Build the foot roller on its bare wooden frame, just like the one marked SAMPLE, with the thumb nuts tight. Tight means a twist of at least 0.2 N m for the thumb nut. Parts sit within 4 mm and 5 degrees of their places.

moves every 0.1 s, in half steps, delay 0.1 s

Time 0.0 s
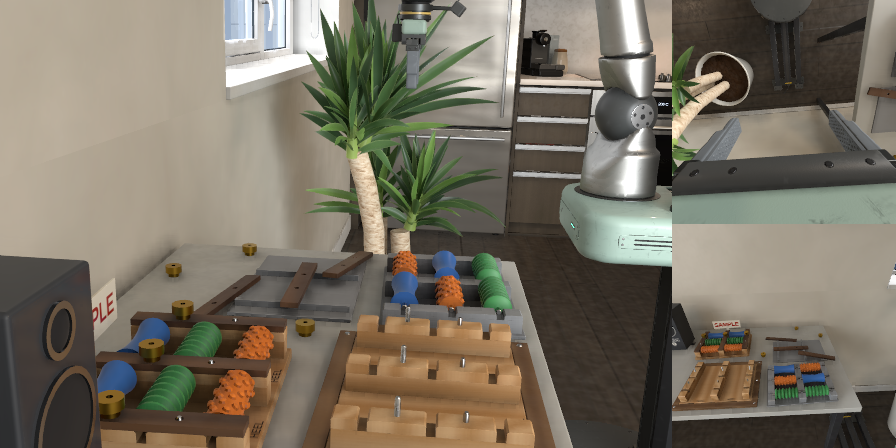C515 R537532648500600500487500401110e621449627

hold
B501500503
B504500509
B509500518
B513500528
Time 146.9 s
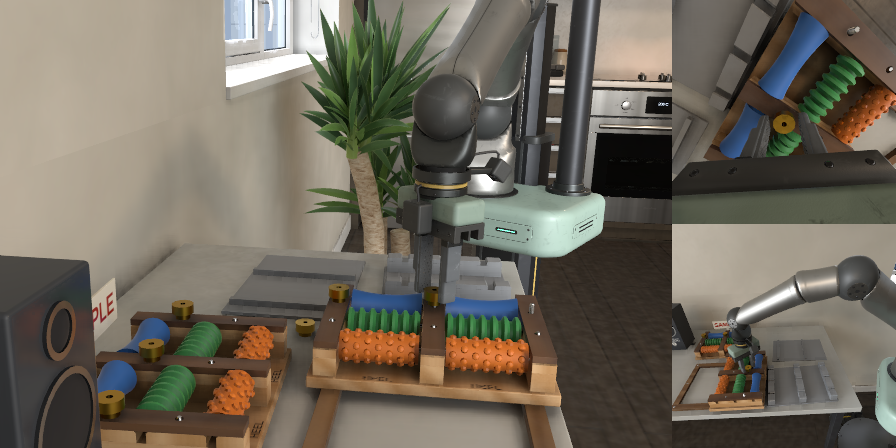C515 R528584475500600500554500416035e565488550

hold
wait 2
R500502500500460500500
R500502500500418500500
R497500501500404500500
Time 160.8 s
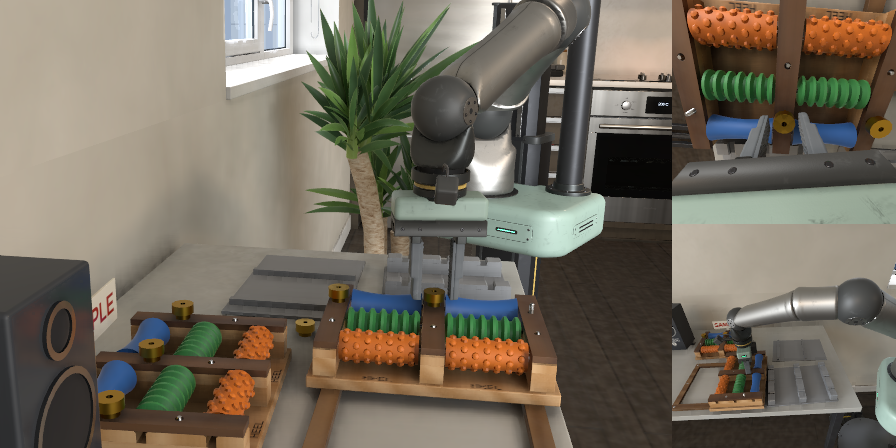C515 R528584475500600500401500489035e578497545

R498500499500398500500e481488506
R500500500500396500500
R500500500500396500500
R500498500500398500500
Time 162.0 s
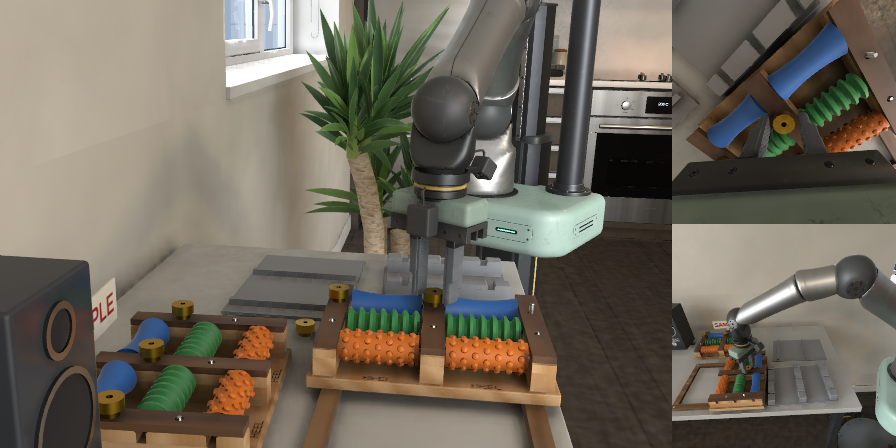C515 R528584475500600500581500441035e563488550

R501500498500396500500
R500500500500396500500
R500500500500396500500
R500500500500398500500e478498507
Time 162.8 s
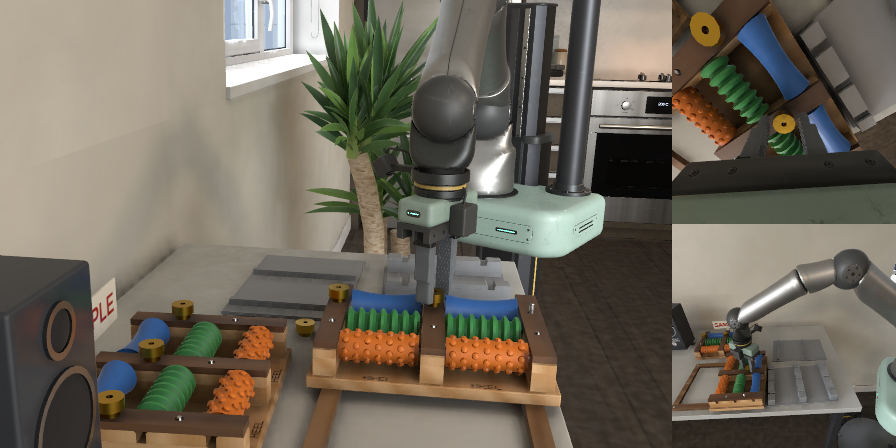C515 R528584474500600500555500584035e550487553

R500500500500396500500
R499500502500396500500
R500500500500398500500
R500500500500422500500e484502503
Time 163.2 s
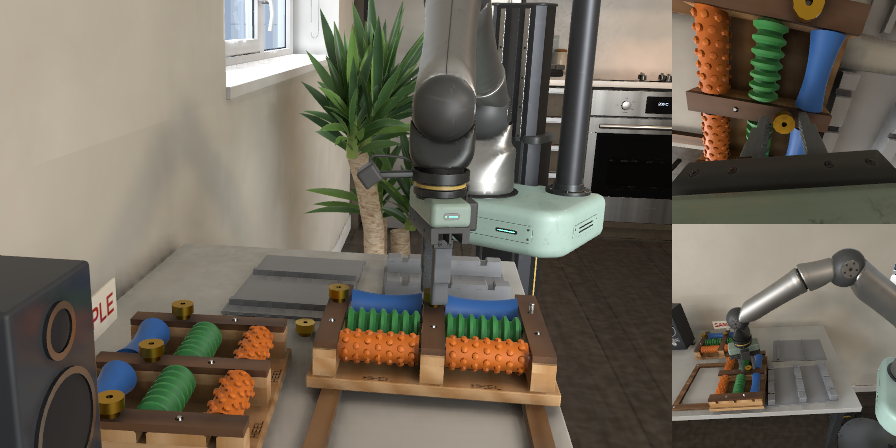C515 R528584475500600500467500595035e542487555

R500502500500464500500
hold
hold
R500500500500500500465
hold
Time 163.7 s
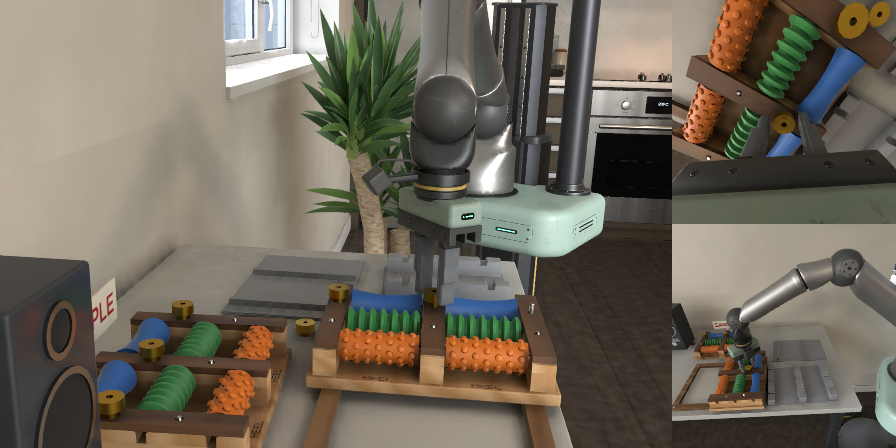C515 R528584475500600500453500588035e541487555

hold
hold
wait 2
R500500500500546500500
R500500500500590500500
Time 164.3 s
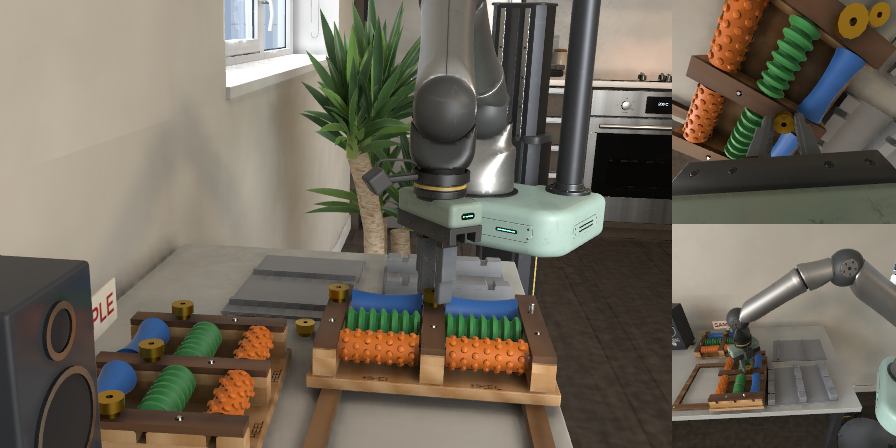C515 R528584475500600500457500590026e542487555

R500500500500602500500
R500500500500604500500
R500500500500604500500
R500500500500604500500
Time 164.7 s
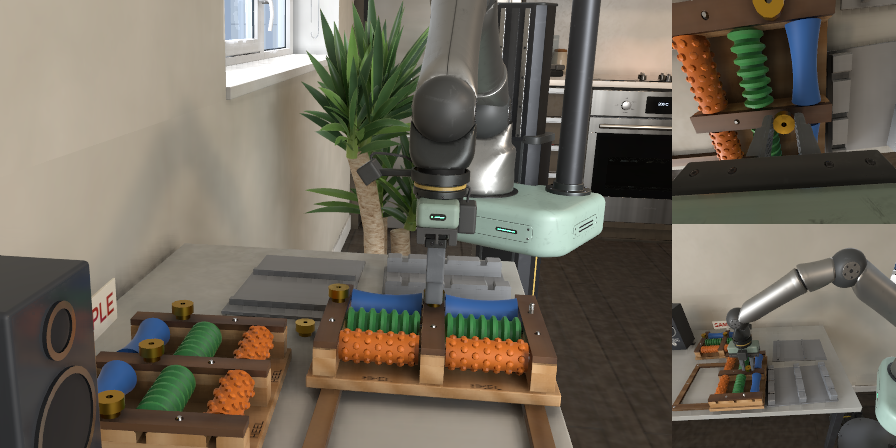C515 R528584475500600500525500597026e547487554

R500500500500604500500
R500500500500604500500e533502491
R500500500500604500500
R500500500500604500500
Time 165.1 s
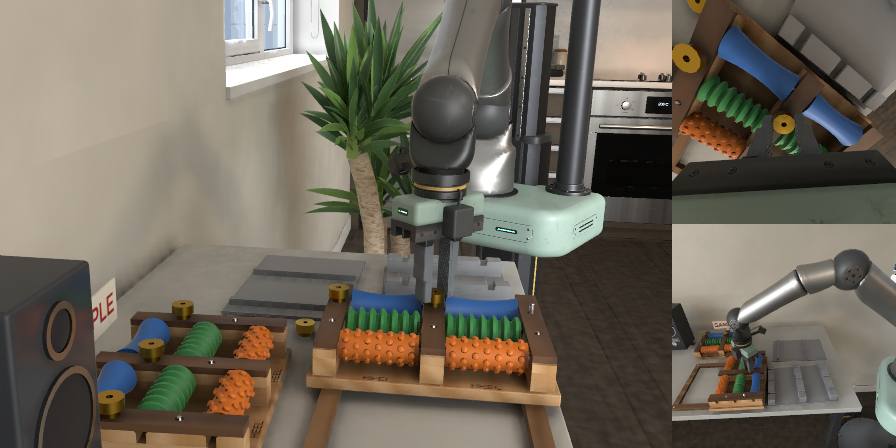C515 R528584475500600500587500549026e553487552

R500500500501604498500
R500500500501604498500
R500500500500602500500
R500500500500602500500
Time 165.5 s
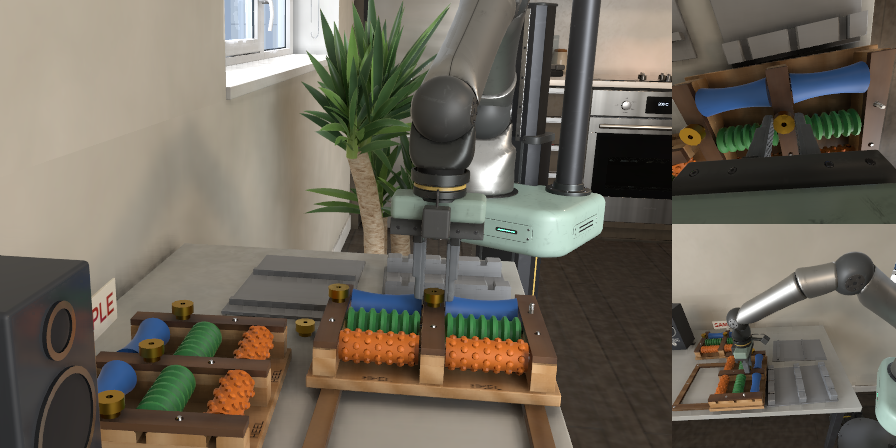C515 R528584475500600500595500470026e559488551

R500500500500604500500
R500500500500600500500e531510492
R500500500500574500500
R500500500500548500500
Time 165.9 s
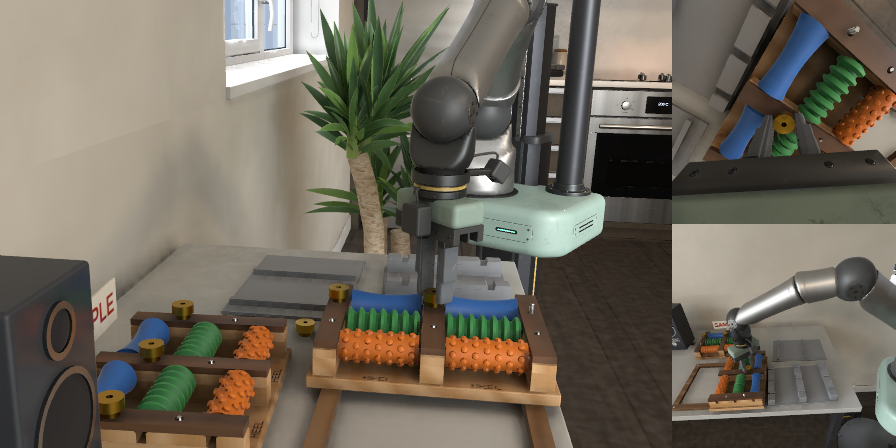C515 R528584475500600500546500411026e565490549

R500500500500536500500
R500500500500534500500
R500500500500534500500
R500500500500538500500
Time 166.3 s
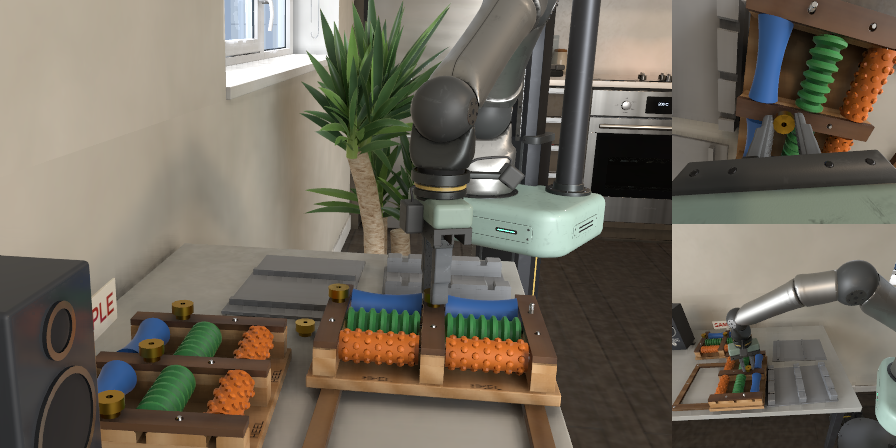C515 R529584475500600500512500401026e568491548

R500500500500564500500
R500500500500590500500
R500500500500602500500
R500500500500604500500e529516491
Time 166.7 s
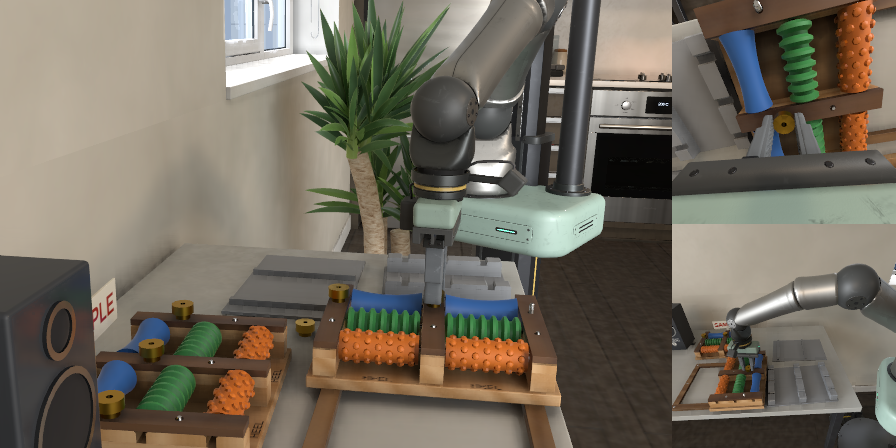C515 R529584475500600500466500406026e571492547

R500500500500604500500
R500500500500604500500
R500500500500604500500
R500500500500596500500
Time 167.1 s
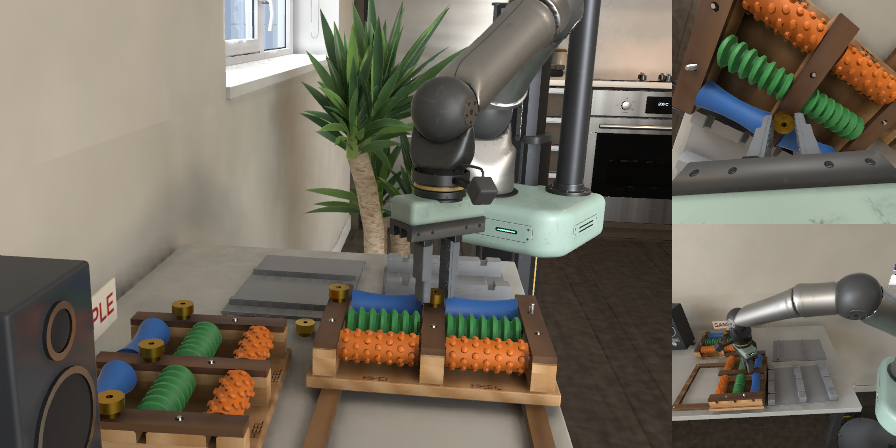C515 R528584474500600500409500460026e576496545

R500500500501558498500
R500500500501518498500
hold
R500500500500500500500
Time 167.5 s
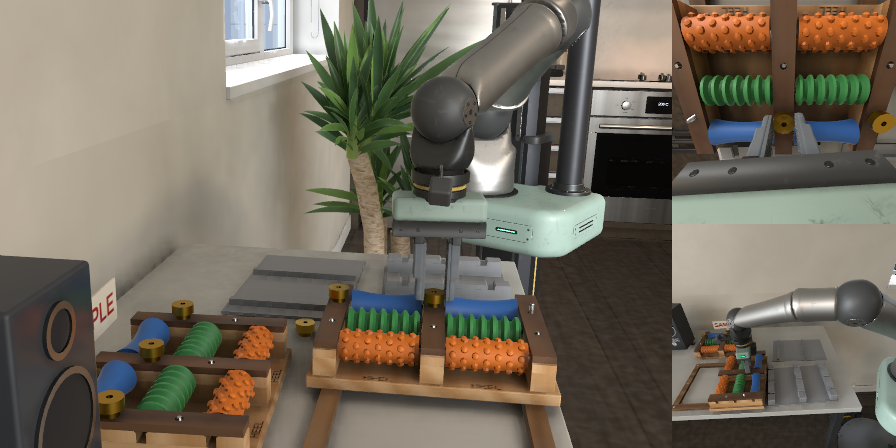C515 R528584474500600500400500505026e579498544

hold
R500500500500500500510
hold
hold
hold
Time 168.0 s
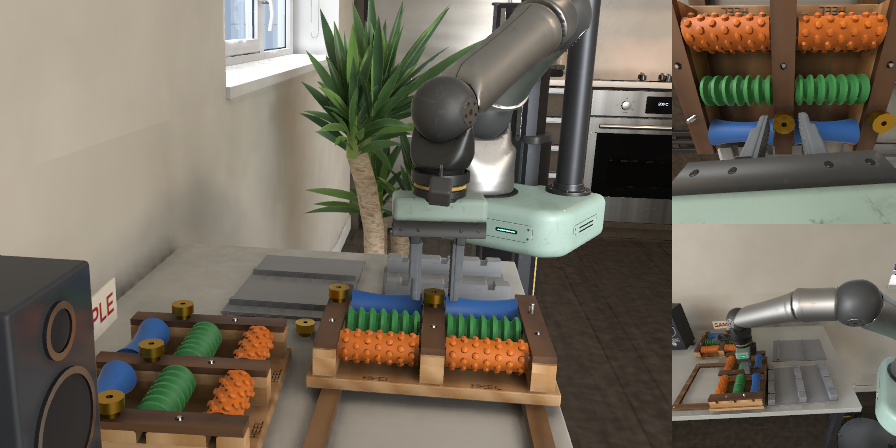C515 R528584474500600500400500505036e579498544

R500500500500492500500
R500500500500456500500
R500500500500416500500e488490504
R500500500500400500500
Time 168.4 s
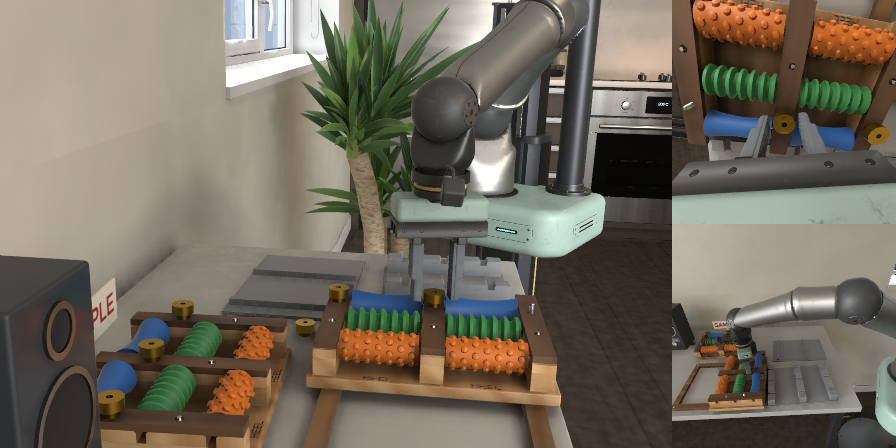C515 R529584474500600500402500481036e578497545

R500500500500396500500
R499498502500396500500
R500500500500396500500
R500500500501396498500
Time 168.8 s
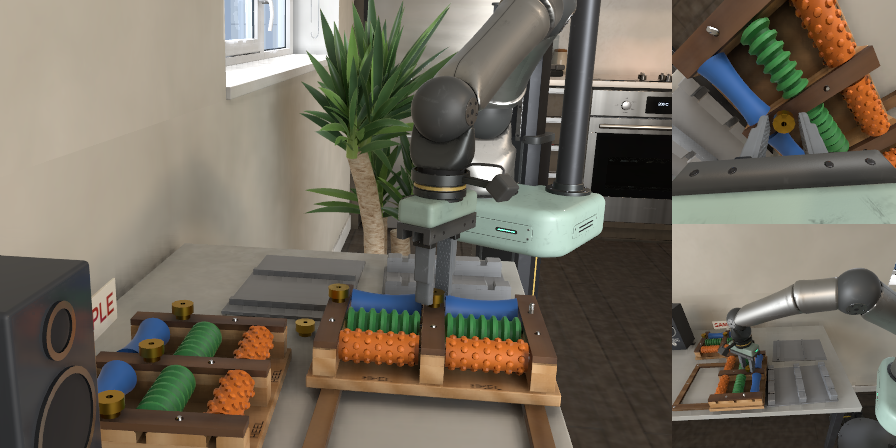C515 R528584475500600500446500416036e573493546

R500500500501396498500
R500498500498396499500e480488508
R500500500498398499500
R500500500500398500500
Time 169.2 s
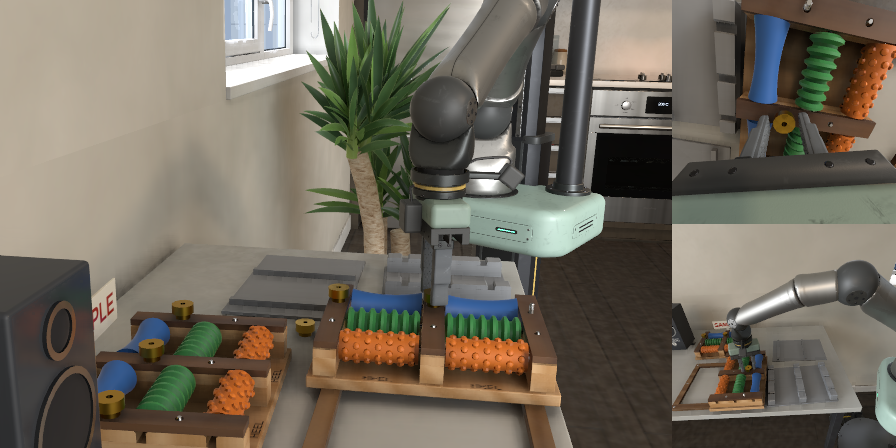C515 R528584475500600500524500403036e568490548

R498500499500396500500
R500500500500396500500
R500500500500396500500
R500500500500396500500
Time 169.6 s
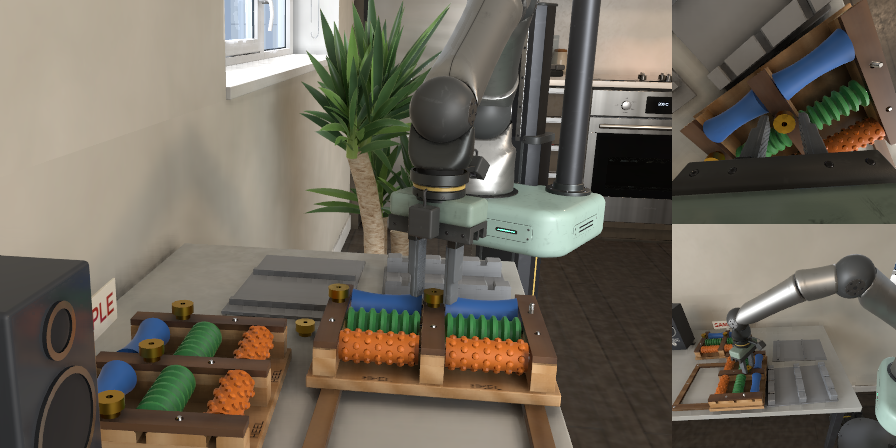C515 R528584475500600500587500450036e561488550

R500500500500396500500
R500500500500398500500
R500500500500398500500e478496507
R500500500498396499500
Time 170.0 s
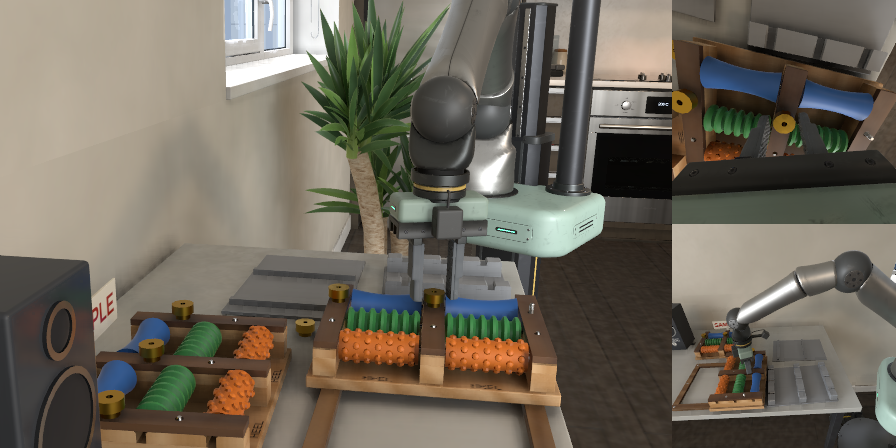C515 R528584474500600500596500528036e555487552

R502500501498396499500
R500500500500396500500
R500500500500396500500
R500500500500398500500
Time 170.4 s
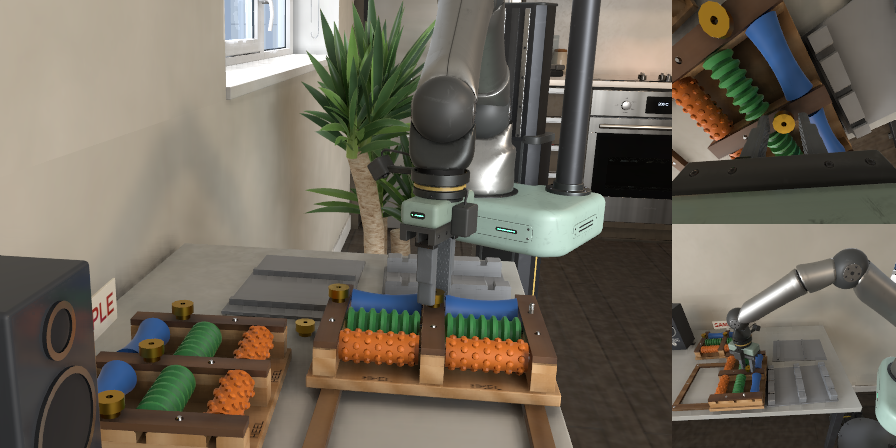C515 R529584474500600500545500589036e549487553

R500500500500398500500
R500500500500396500500e478502507
R499500502498404499500
R500500500498442499500
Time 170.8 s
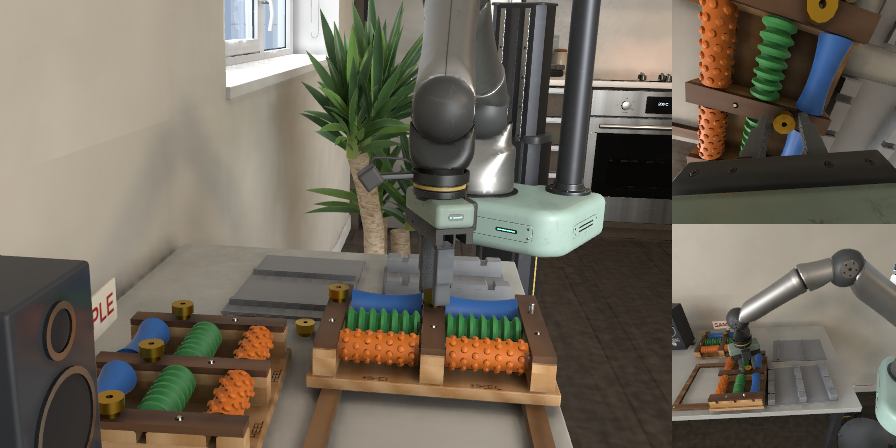C515 R528584475500600500468500595036e543487555

R498500499500480500500
hold
R502500501500502500464
hold
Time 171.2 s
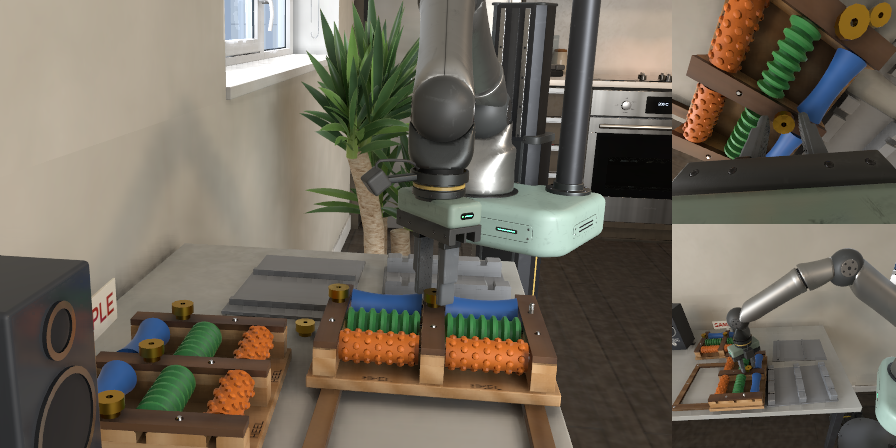C515 R528584475500600500452500588035e541487556

R500500500
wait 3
R500500500500544500500
R500500500500590500500
R500500500500602500500
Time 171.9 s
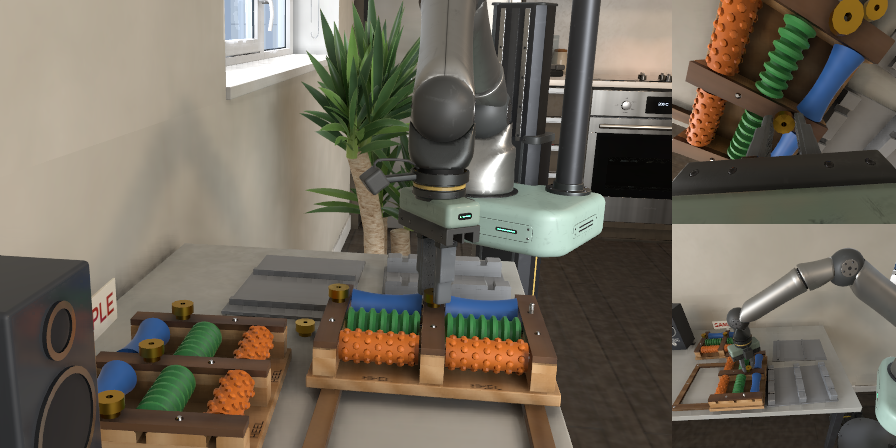C515 R528584475500600500466500594026e542487555

R500500500500602500500
R500500500500604500500
R500500500500604500500
R500500500500604500500e533502491
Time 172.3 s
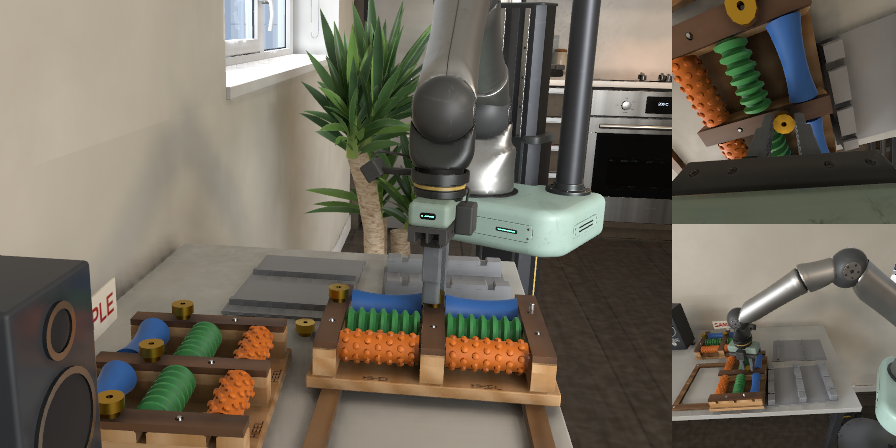C515 R528584475500600500544500590026e548486554

R500500500501604498500
R500500500501604498500
R500500500503604499500
R500500500502604501500
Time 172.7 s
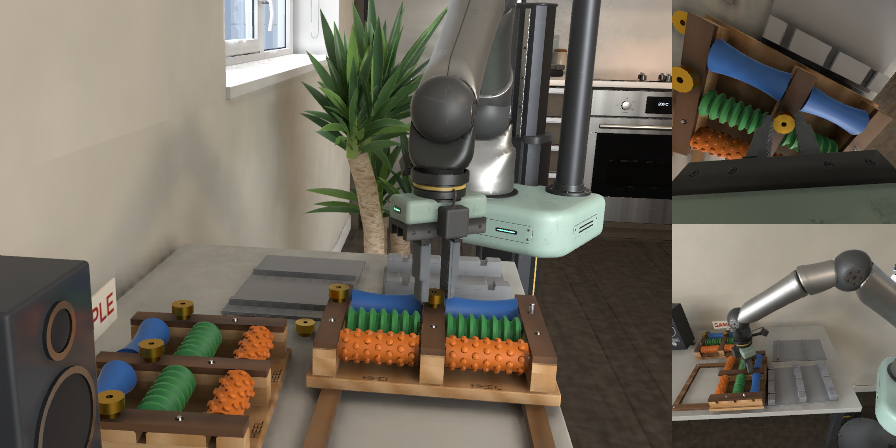C515 R528584475500600499595500530026e555487552

R500500500500604500500
R500500500500604500500
R500502500500604500500
R500500500500602500500e529510490
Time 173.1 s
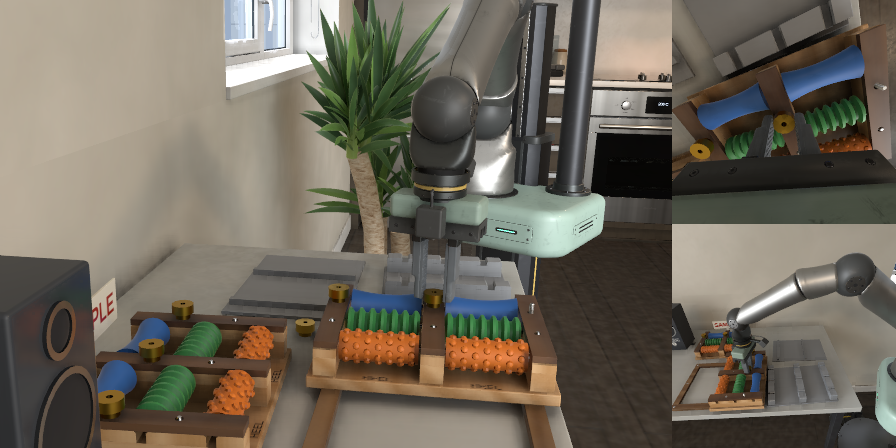C515 R528584475500600500588500452026e561488550

R500500500501602498500
R500500500500604500500
R500502500500604500500
R500502500500604500500
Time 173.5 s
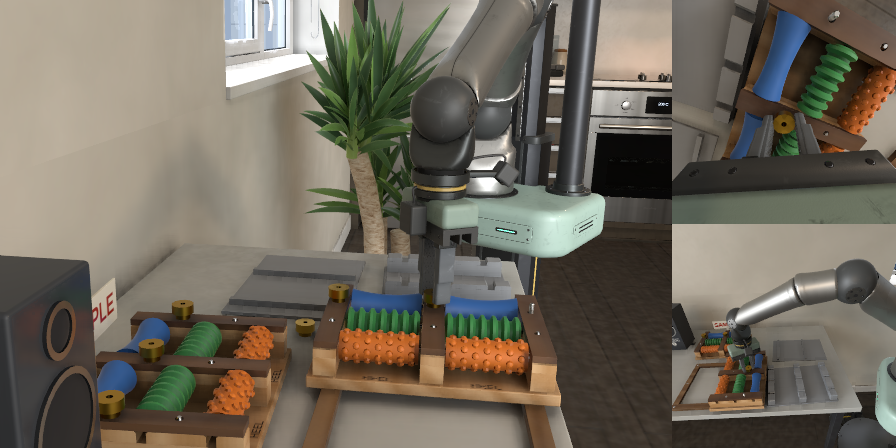C515 R528584475500600500516500401026e568491548

R500500500500604500500e529514491
R500502500500604500500
R500502500500604500500
R500502500500604500500
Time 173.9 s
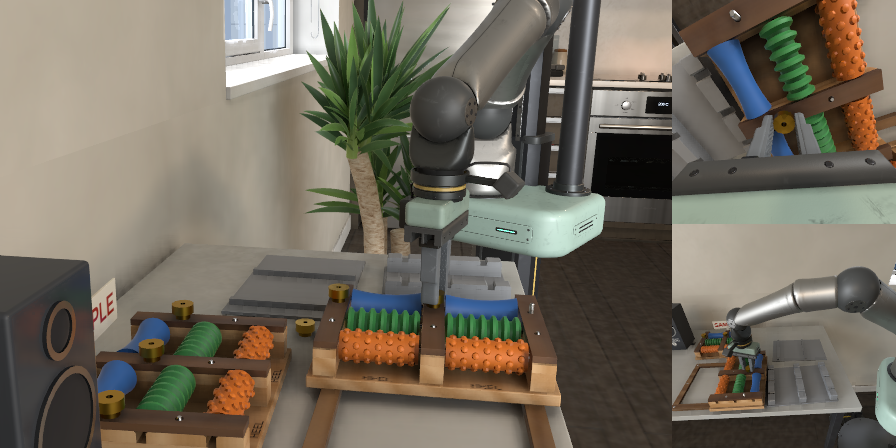C515 R528584475501600500448500414026e572493546

R500502500500604500500
R500502500502604501500
R500502500502596501500e523522489
R500500500500558500500
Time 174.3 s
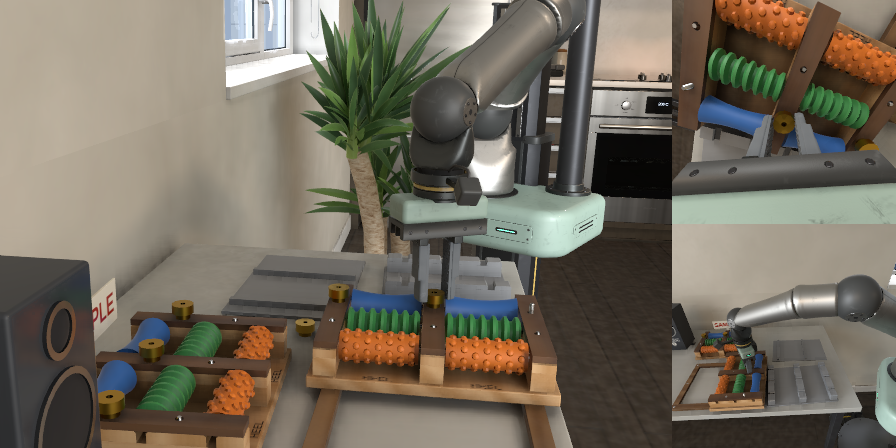C515 R528584474500600500402500479026e577496545

R500500500500520500500
hold
hold
R500500500500500500510
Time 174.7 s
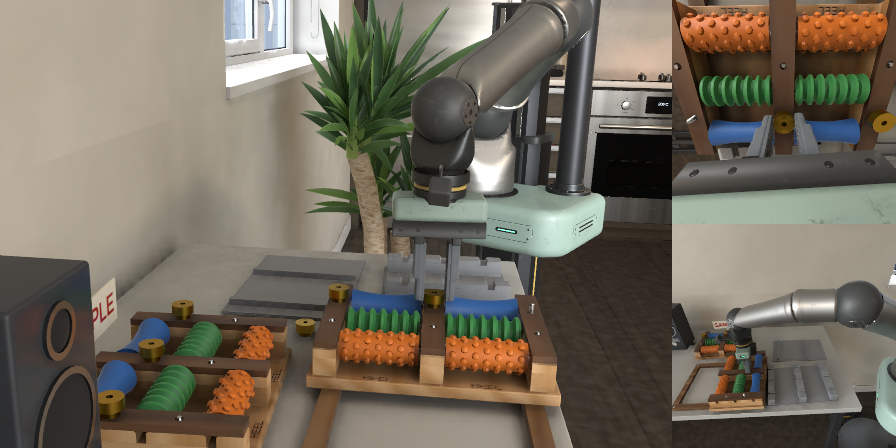C515 R528584474500600500400500505026e579498544

R500500500500500500509
hold
hold
R500500500500492500500
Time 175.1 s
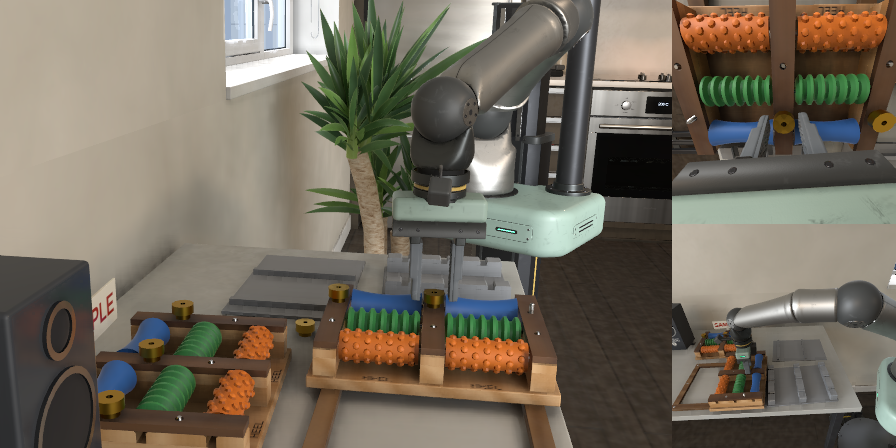C515 R528584475500600500400500505035e579498544

R500500500500454500500
R500500500500416500500
R500500500500400500500
R500500500500396500500
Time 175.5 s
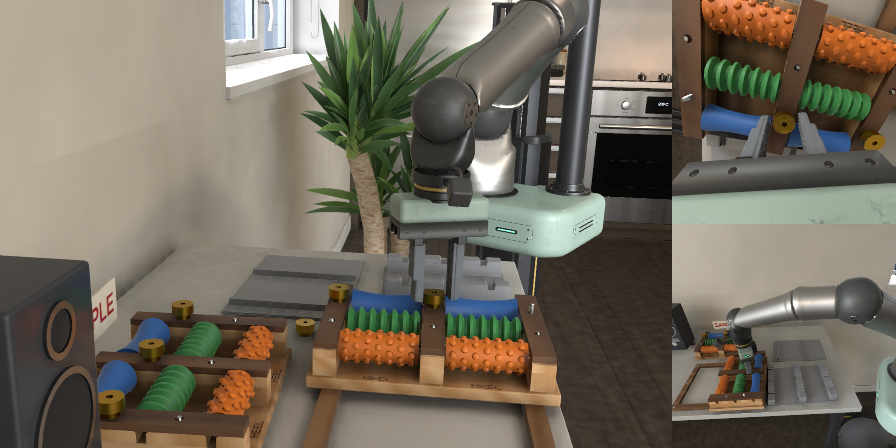C515 R529584475500600500404500471035e577496545

R500500500500394500500e480486508
R498500499500396500500
R500500500500398500500
R500500500500396500500
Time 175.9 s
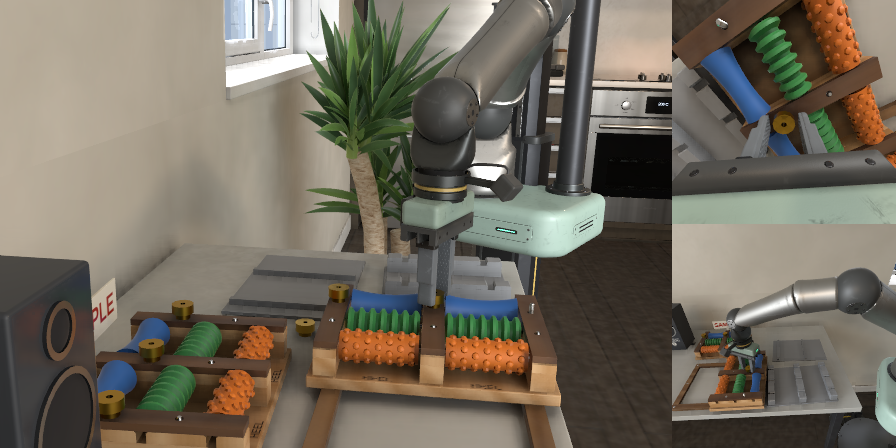C515 R529585474500600500455500411035e572493547

R499498502500396500500
R500500500501396498500
R500500500501396498500e478492507
R500500500500398500500
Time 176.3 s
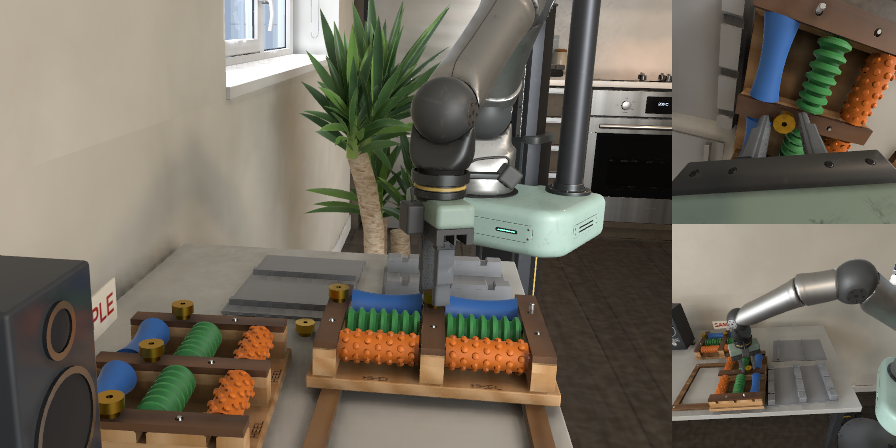C515 R528584475500600500534500406035e566490549

R500500500500398500500
R498500499500396500500
R500500500498396499500
R502500501498396499500
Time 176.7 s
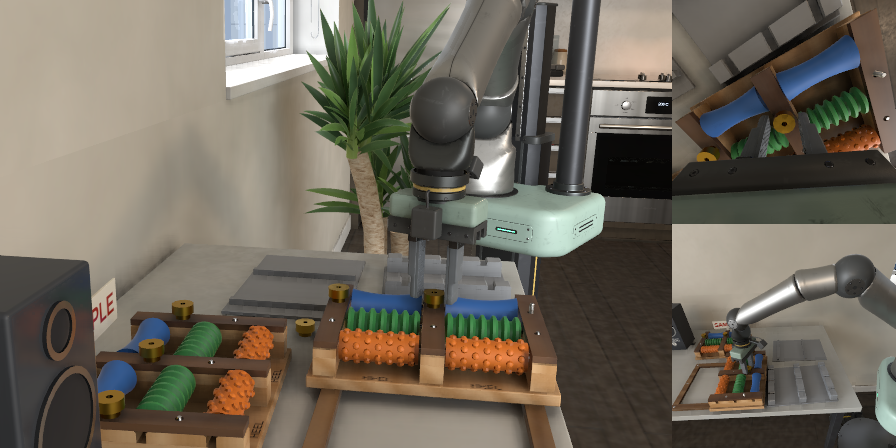C515 R528585474500600500591500459035e560488550

R500500500500396500500
R500500500500396500500
R500500500500396500500
R500500500500398500500e481500506
